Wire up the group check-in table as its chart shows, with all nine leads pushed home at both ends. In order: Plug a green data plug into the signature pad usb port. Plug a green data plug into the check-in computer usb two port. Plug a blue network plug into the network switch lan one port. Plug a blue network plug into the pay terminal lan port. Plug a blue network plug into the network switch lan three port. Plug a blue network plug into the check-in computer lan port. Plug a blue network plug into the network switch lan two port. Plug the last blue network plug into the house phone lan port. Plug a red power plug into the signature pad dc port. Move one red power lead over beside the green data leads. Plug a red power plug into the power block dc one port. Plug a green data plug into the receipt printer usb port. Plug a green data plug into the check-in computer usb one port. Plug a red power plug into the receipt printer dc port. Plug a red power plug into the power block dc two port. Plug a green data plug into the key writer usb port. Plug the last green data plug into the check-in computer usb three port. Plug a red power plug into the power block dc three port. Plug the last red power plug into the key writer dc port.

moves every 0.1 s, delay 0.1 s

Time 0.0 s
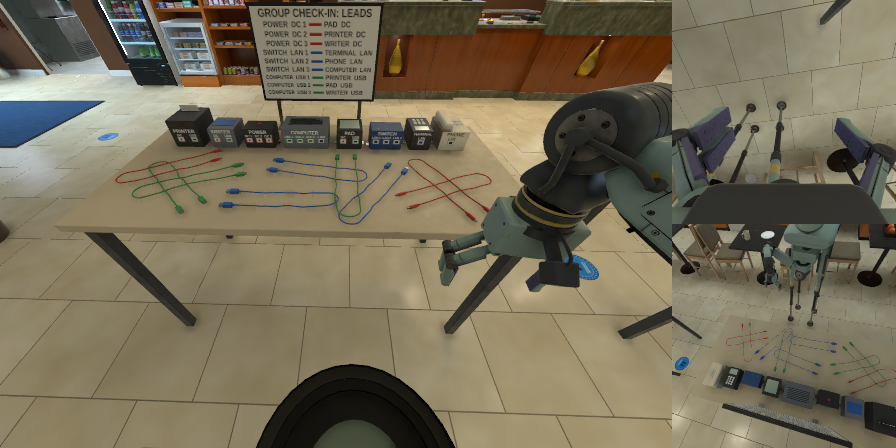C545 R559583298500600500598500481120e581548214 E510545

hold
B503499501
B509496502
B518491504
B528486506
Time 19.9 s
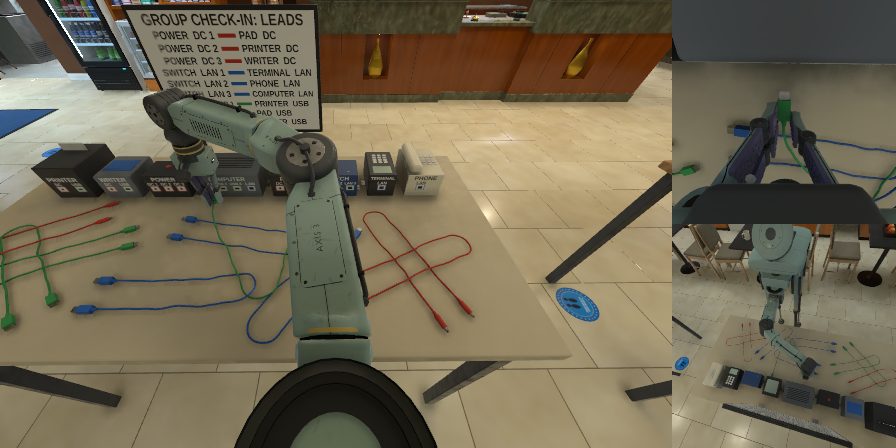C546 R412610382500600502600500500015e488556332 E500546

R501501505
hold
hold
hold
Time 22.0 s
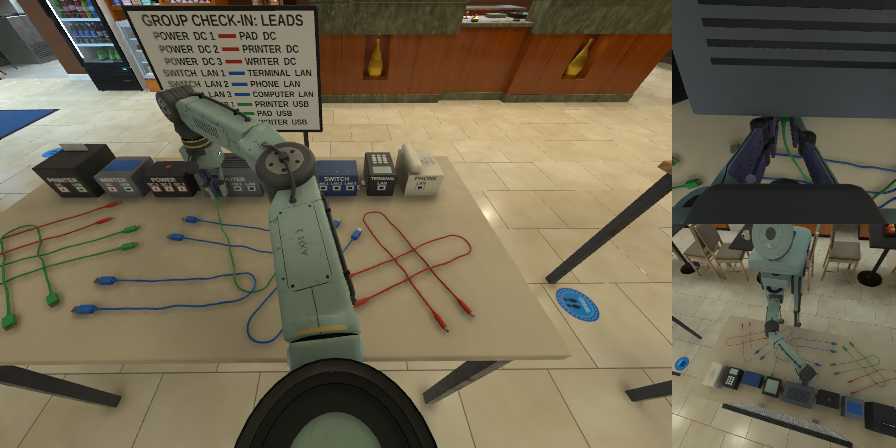C546 R412611391500600501600500501015e480559331 E500546

R501500501
hold
hold
R501500501500501500516
hold
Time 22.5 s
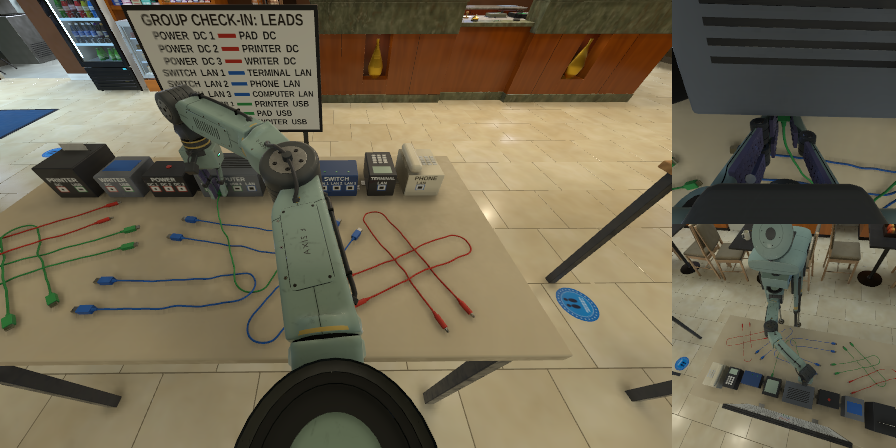C546 R412611391500600502600500501015e481559331 E500546

hold
hold
hold
hold
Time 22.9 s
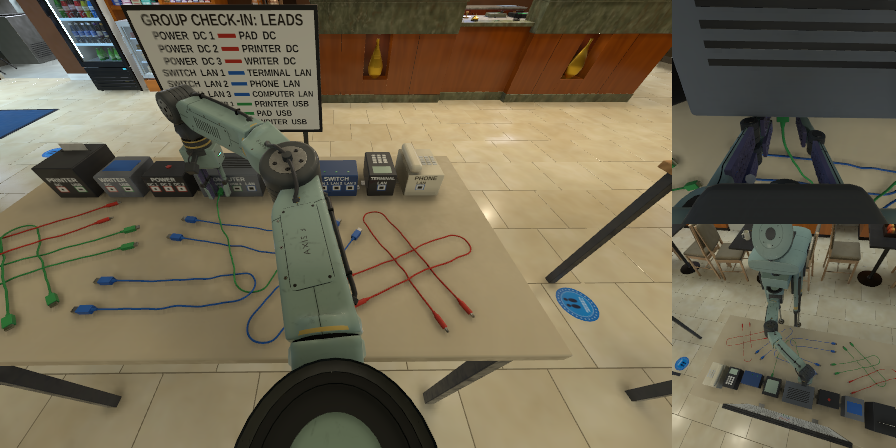C546 R413611391500600502600500501031e481559331 E500546

R500495497
R500485488498500500500
R506479478498501500500e516483500
R519485470499504500500
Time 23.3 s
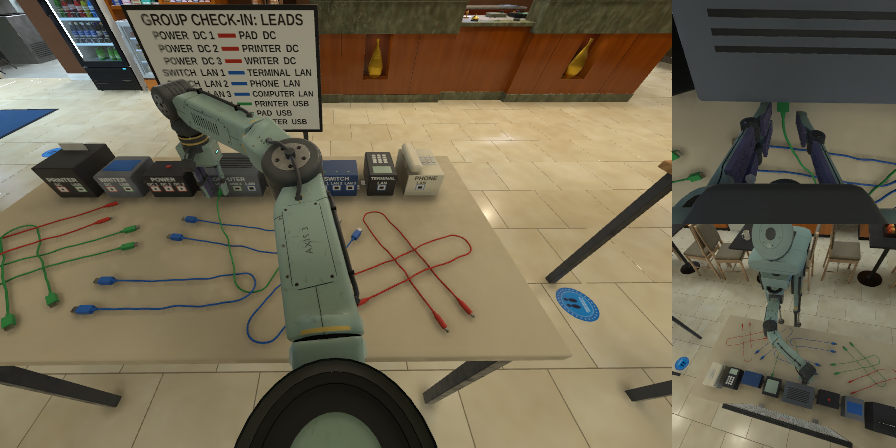C546 R414606386500600501600500500031e485555331 E500546

R535494470499507500500
R549499478499510500500e560491498
R556501486499512500500e559492494
R558502489499513500500e557493490
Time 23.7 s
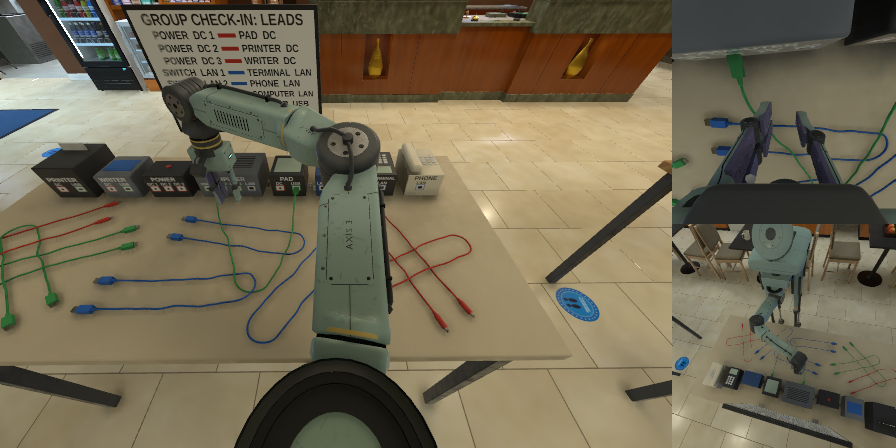C546 R433604376500600501599500486031e511550330 E500546

R557502489498513500500e553494487
R559502489498513500500e553496483
R558502489499513499500e550496479
R559502489499513499500e549497476
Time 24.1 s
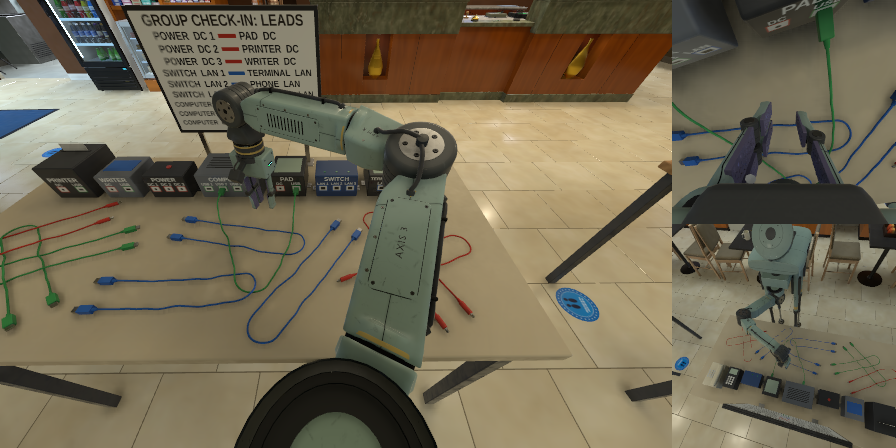C546 R455605371500600501595501469031e529548325 E500546

R557501490499513500500e545497474
R559502490499513500500e544497471
R557502489499512500500e540499470
R551502490499511499500e534499471
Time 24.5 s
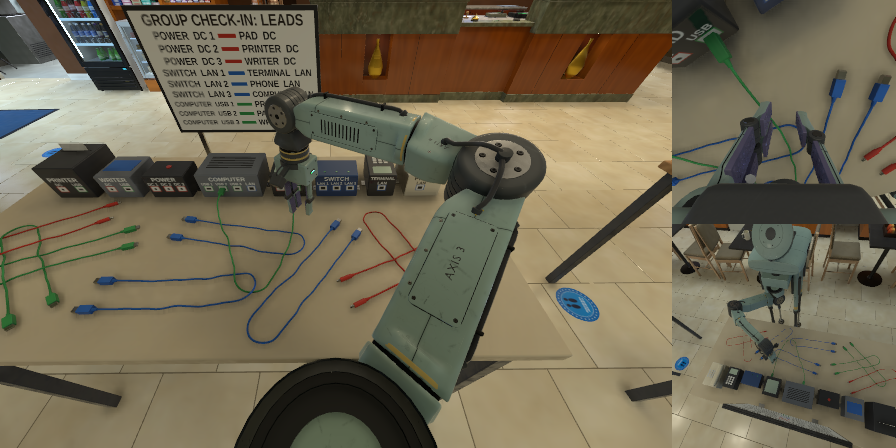C546 R480606366499600501587501452031e549547312 E500546

R544502492499510499500e527499474
R532501494500508500500
R522501496500505500500
R510500498
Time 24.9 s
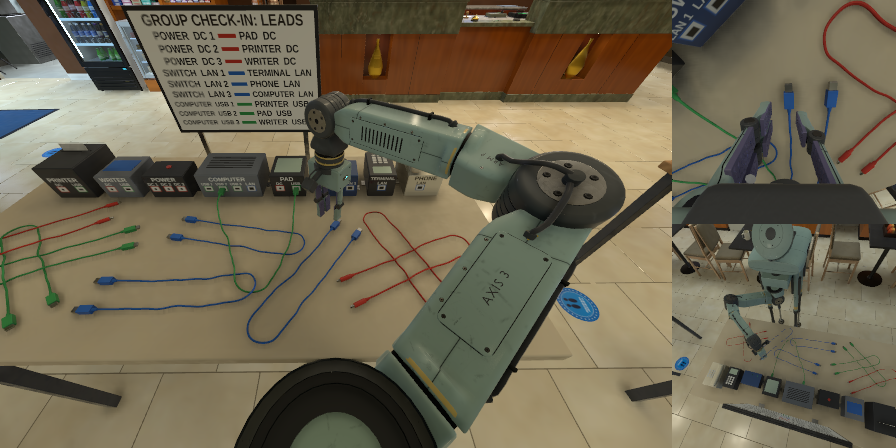C546 R497606363499600501580501440031e562547301 E500546

R502500499499500499500
R500500500
hold
R499505499500499500500
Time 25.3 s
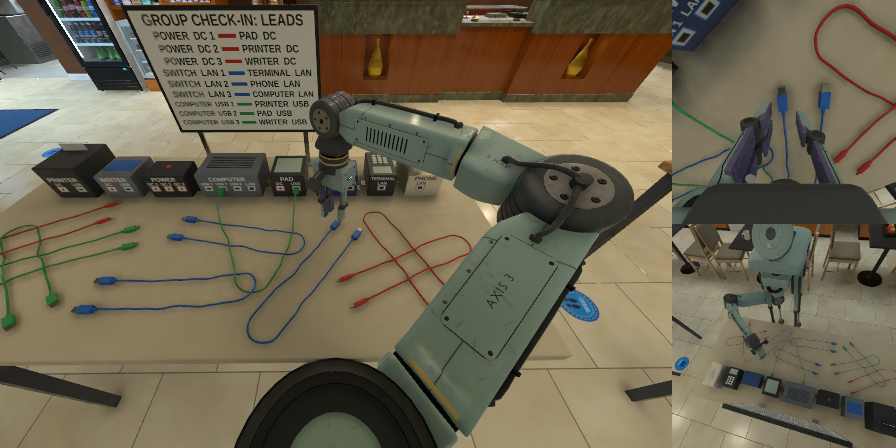C546 R498606362500600500580500440031e563547299 E500546

R497518497500495500500
R497528496500493500500
R498526498e502510502
R499518500
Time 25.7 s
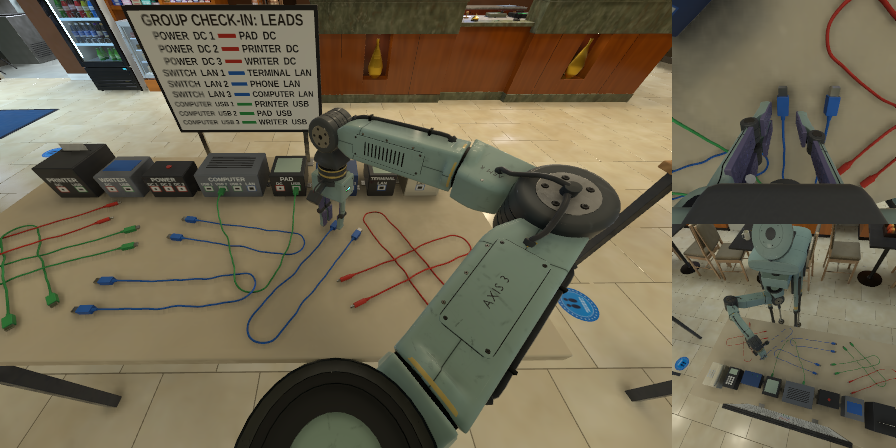C546 R497615361500600500584500445031e564551300 E500546

R499508500
R500502500
hold
R501500500500500500469
hold
